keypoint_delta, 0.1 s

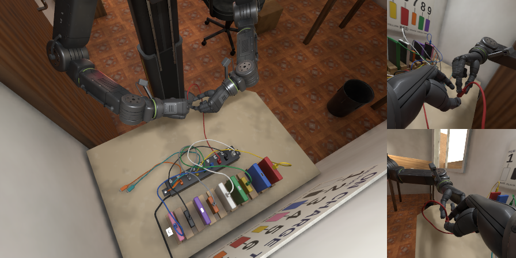R -17 609 389, 35 75 56, 94 -27 -22, 0, tips 13 32 104, 13 51 106, 5 38 53, -9 36 47, -18 35 42. L 10 614 389, -86 50 12, 18 8 98, 12, tips 12 -22 104, 13 -57 105, 5 -37 62, -8 -34 55, -18 -33 50. Base. Camera 759, 1 90 43, 100 -1 0

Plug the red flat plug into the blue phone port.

R500500501503498499495501501t501510496i502489497m500500500r500500500l501499501 L490516503490484491492483500t500500500i500501500m500500500l500500500 B500500500
